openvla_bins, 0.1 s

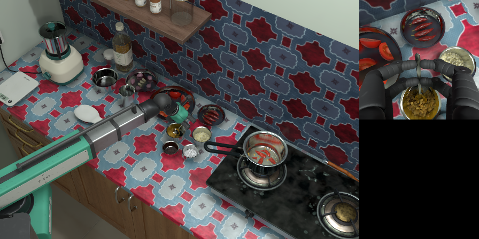R 38 1 2086, 44 29 85, 58 63 -51, 4, tips 18 -11 130, 18 9 130, -18 8 130, -18 -9 131. Camera 2481, 0 -63 -78

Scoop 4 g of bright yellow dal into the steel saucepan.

127 129 128 128 128 128 0 128 128 128 128 128 128 128 128 128 128 128 128
